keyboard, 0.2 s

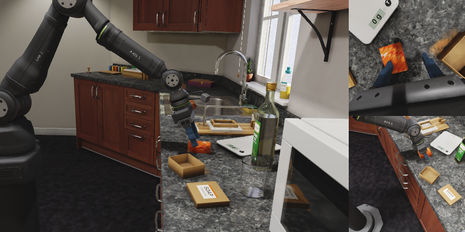R 87 332 957, 40 91 -6, -14 0 -99, 73. Camera 387, 1 25 97, 100 -4 0

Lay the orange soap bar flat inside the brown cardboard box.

> a10 f1 w21 q1
